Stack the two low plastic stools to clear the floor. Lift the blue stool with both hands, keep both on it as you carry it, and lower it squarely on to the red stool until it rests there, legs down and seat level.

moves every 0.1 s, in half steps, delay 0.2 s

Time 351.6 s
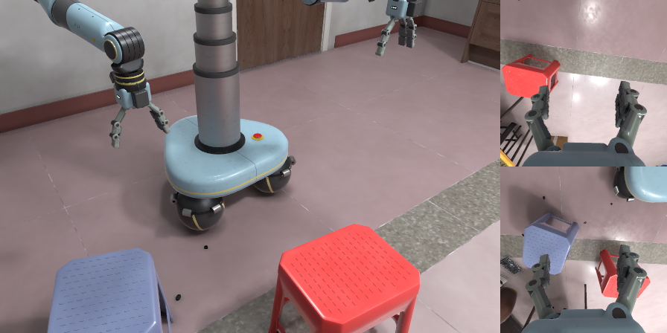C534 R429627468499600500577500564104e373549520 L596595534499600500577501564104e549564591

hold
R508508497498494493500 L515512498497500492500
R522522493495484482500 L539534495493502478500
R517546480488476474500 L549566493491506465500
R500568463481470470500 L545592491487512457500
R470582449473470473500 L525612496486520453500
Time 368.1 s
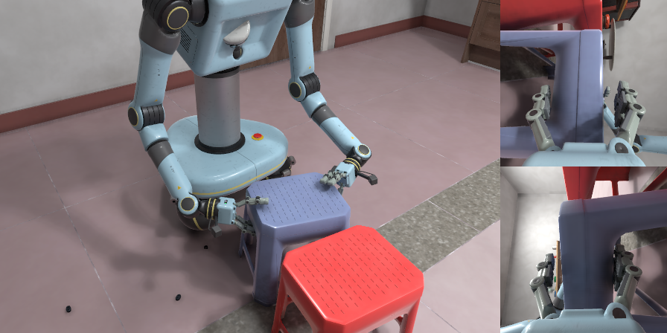C534 R507703482599509489490600498083e416645537 L558701502444518419478403494092e546649599

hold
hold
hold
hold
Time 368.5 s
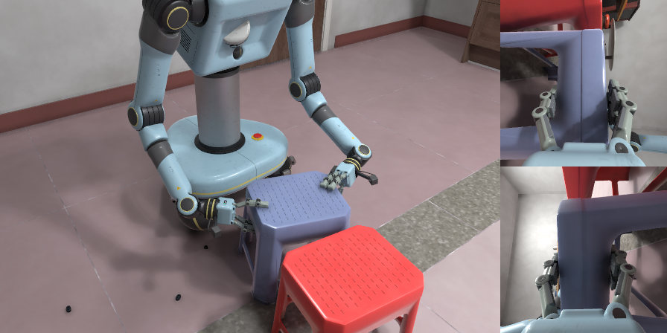C534 R507702482599509489491600498074e416645537 L558701502443517419479402494079e546649599

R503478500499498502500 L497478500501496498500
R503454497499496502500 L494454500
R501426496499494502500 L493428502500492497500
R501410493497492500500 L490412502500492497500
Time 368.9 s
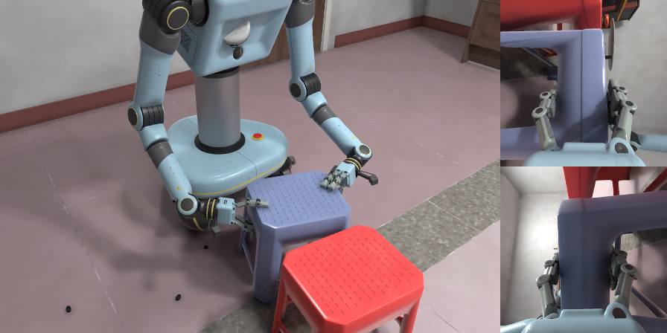C534 R507700481599508490492600499073e414645538 L558699502444517419480402494078e544649602

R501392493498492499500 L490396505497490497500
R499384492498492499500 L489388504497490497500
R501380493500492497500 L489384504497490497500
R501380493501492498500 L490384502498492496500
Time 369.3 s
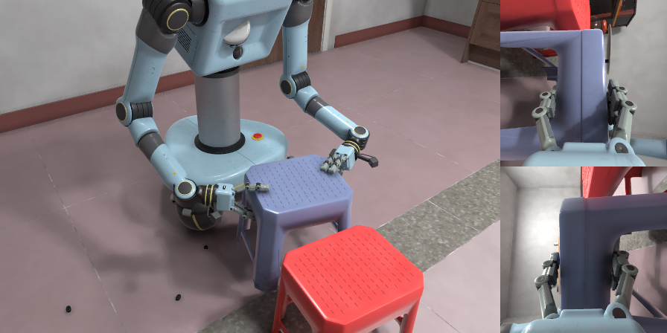C534 R507681480599509495490600497080e403640537 L556680503449518416480402491078e535650612

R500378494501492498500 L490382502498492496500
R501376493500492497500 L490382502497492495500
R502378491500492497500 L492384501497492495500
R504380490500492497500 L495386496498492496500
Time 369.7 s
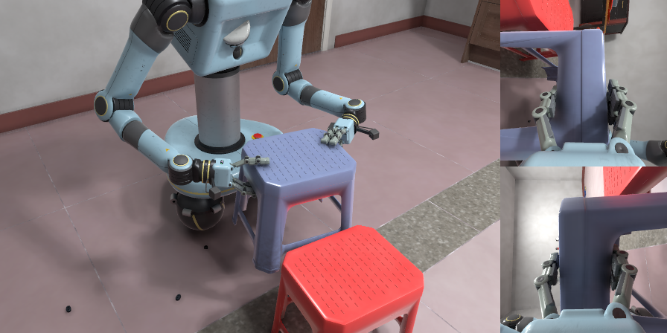C534 R507658478599510501490599496081e390632526 L554656504453518413482402490078e530650615

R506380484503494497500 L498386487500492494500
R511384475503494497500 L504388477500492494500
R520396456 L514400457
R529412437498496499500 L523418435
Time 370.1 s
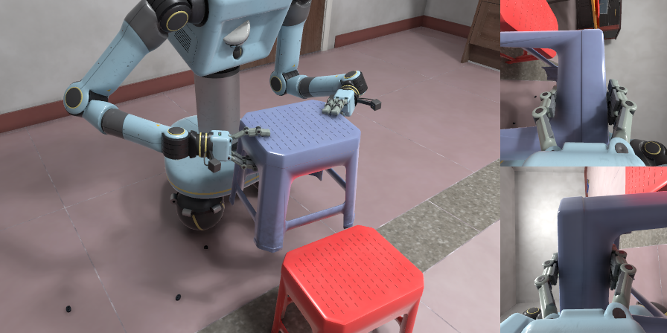C534 R507634474599509505491600497075e380616505 L554632503457517411482402490078e530650609

R539438417 L534442413498496496500
R545460404 L542464401
R549482396 L546484394
R550492395 L547494392
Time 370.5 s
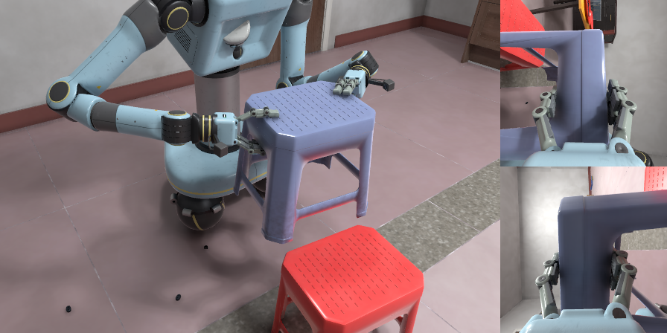C534 R513619460599508509492600496073e388618491 L559617489458516411482402491078e538648588

R551500393 L547500392
R553502392 L548502393
R551504390 L548504393
R550504392499508502500 L547504395
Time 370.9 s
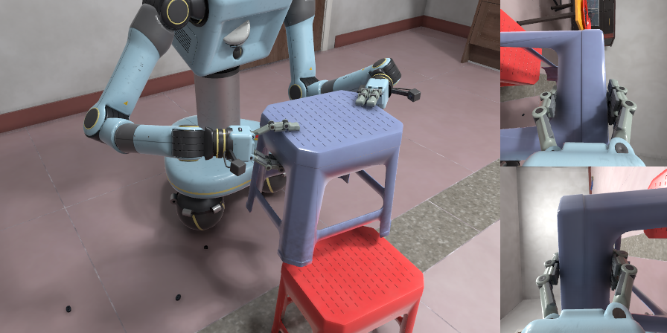C534 R523618438599508510492600496072e413631484 L569617467458516411482402491078e548641570

R548504401 L543504402
R542502409 L540502412
R536500425 L534500428
R527498442 L525500445
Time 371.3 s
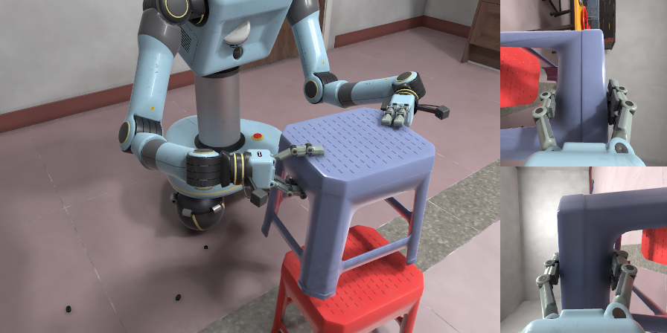C534 R532619417599508510493600496072e434630475 L578618446458516411482402492078e558630557

R516498466 L514498469
hold
L500498500
hold
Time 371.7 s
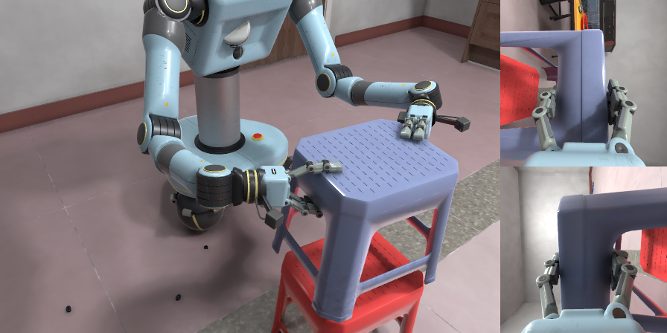C534 R537620408599507510493600497072e441627471 L583618437458516411482402491078e562624552

R501500498 L500500500
R501508498496502502500 L496508505501494493500
R500518500494500500500 L493520508498492493500
R500528500494500500500 L493530508498492493500
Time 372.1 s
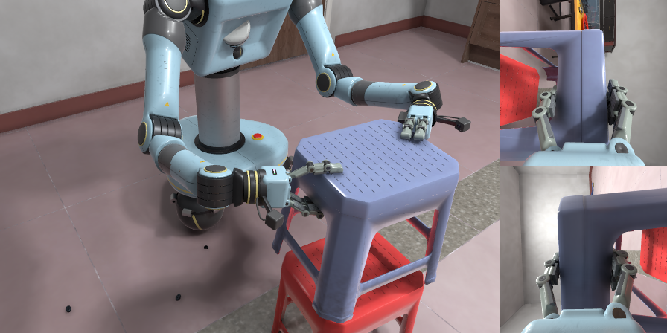C534 R537620408599507509493600497072e442627471 L583619437458516410482402491078e562625553

R502532501 L496534505
R502534501 L499534502
R503534500 L500536500
R501540498 L498540499
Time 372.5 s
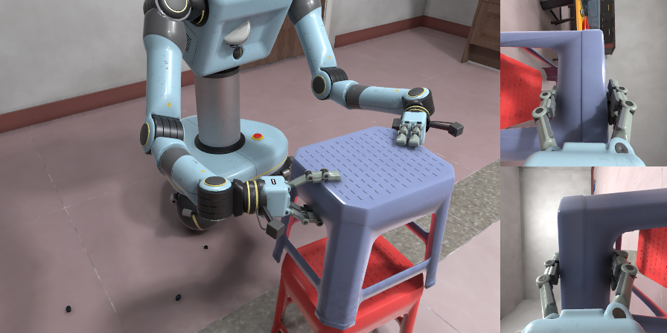C534 R537626408599506512495600494072e443627472 L582625438461514409480402493078e559628555

R501544498 L497546500
R501552498 L499554502
R503560500 L500562500
R503566500 L500566500
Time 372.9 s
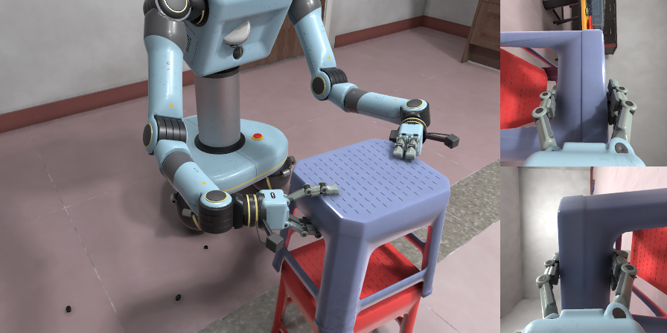C534 R537635408599506512495600494072e445628473 L582634438461514409480402493078e559629556

R501566498 L500566500
R501566498 L500566500
R503564497 L500564500501498496500
R503556497 L500556500
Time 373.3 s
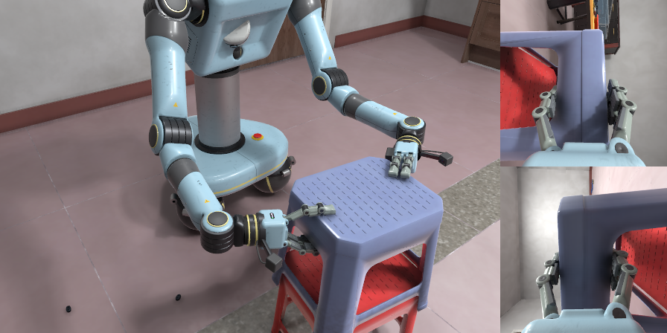C534 R537648408599506512495600494072e449628472 L582647438461514409480402493078e561628556

R503544497 L500544500
R503536497 L500534500
R503528497499504504500 L500528500
R501516496 L498516499
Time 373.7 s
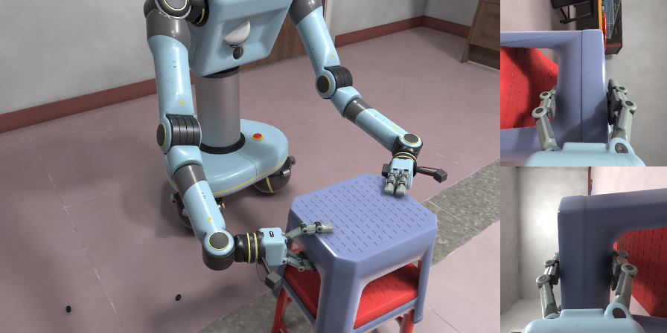C534 R537659408599505512495600494072e455625470 L582658438462514409480402493078e563626555

hold
hold
R503502497499504504525 L500502500503498497522
hold
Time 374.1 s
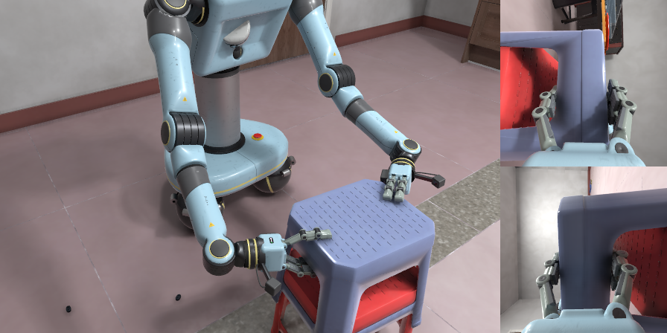C534 R537662408599505511495600494072e456623469 L582661438462514409480402493078e564625554

hold
R500502497
L500498500
hold
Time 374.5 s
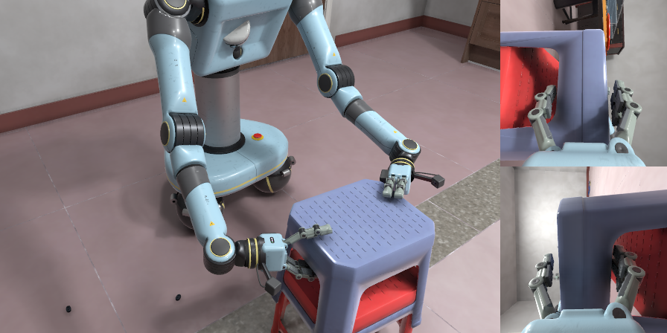C534 R537662408599507510494600493102e456624470 L582661438462515409479403492102e564626554

R497500500
R487500499 L505502510
R474500499 L509506524
R462500498 L517504541
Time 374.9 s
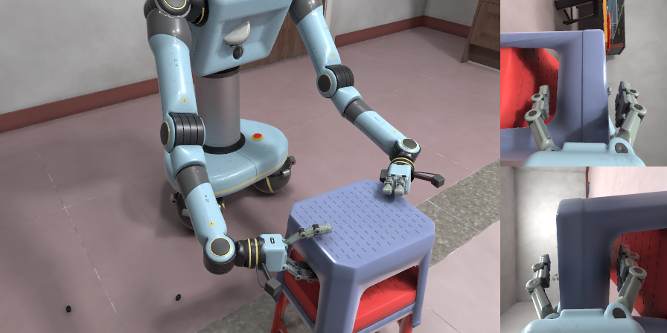C534 R537663408599507510493600493104e455624470 L582661438463516409479403492104e563626555

R450498496 L522498554
R436498494 L533494566
R427496492 L541492571
R426496491 L555492559
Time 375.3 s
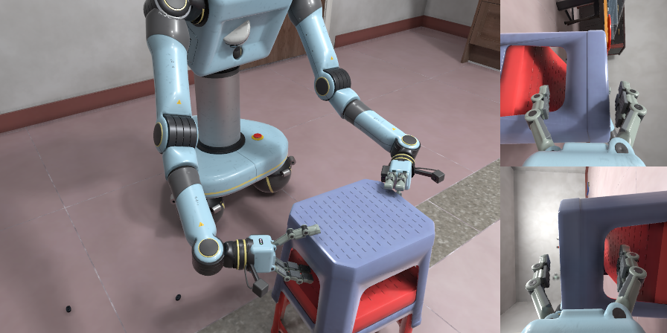C534 R528663407599507510493600493104e448626471 L586662447463516409479403491103e562633564

R431496487 L565496541
R441498485 L564498524
R454500489 L552500517
R474500493 L530498508
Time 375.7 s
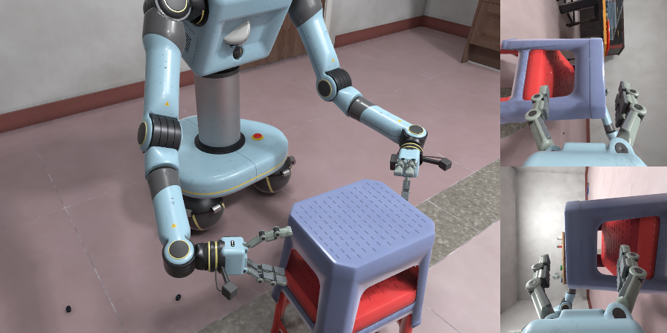C534 R513662404599507510493600493104e439625469 L597661458463516409479403492104e570633570

hold
R500498500
L500498500
hold
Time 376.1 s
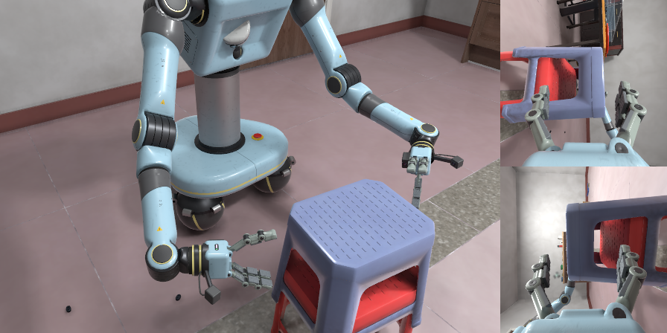C534 R508663403599507510494600493104e439624468 L603662460463516409479403492103e573631569

hold
hold
hold
hold
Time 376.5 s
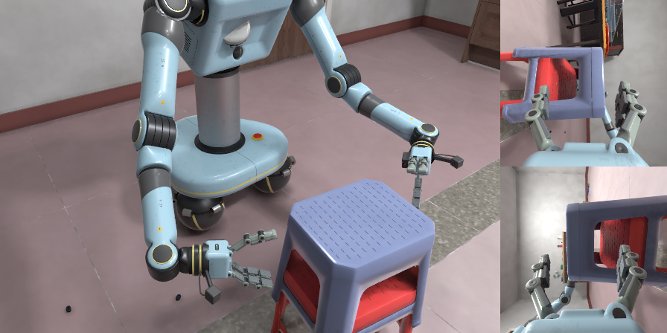C534 R508663403599507510493600493104e439624468 L603661460463516409479403492104e573631569

hold
hold
hold
hold
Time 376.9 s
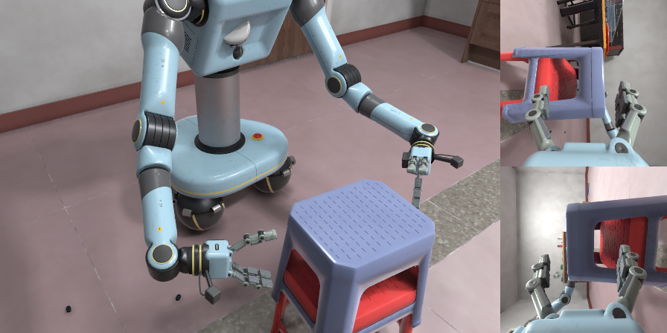C534 R508663403599507510493600493104e439624468 L603661460463516409479403492104e573631569

done
